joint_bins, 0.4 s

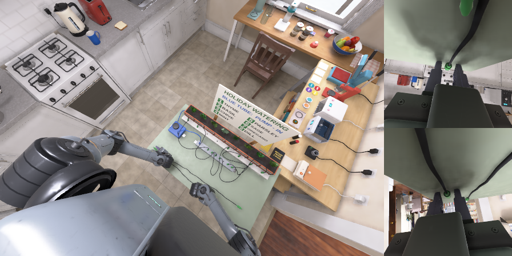R joints 8 13 -81 60 -37 -96 21, 137 -210 898, 6 -74 -67, 100 8 0, 25. L joints 6 32 -83 72 3 -88 -16, 157 348 898, 3 75 -67, -100 4 0, 25. Torso joints 787. Base. Camera 202 32 1891, 25 19 -95, 60 -80 0

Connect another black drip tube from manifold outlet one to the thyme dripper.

128 127 128 127 128 127 128 1 127 128 130 128 127 128 127 1 128 128 128 128
